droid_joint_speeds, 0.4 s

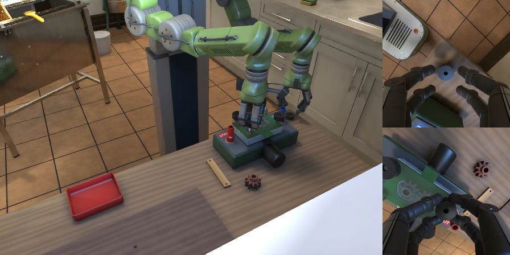R joints -18 -4 79 32 130 134 -159, 523 -51 1006, 1 0 -100, 60 -80 0, 8, tips 19 -13 145, 18 11 145, -18 12 145, -18 -11 145. L joints 3 -27 57 77 52 -138 -92, 424 214 915, 0 0 -100, 78 62 0, 34, tips 18 25 147, 18 -25 147, -18 -25 147, -18 25 147. Torso joints 799. Base. Camera 1087 -517 1548, -71 34 -61, 45 89 -3

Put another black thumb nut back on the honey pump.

[0.01, -0.03, 0.01, 0.01, 0.00, 0.00, -0.01, 1.00, 0.000, 0.000, 0.000, 0.000, 0.000, 0.000, 0.000, 0.000, 0.000, 0.000, 0.000, 0.000, 0.00, 0.00, 0.00, 0.00, 0.00, 0.00, 0.00, 0.73, 0.000, 0.000, 0.000, 0.000, 0.000, 0.000, 0.000, 0.000, 0.000, 0.000, 0.000, 0.000, 0.000, 0.000, 0.000, 0.000]
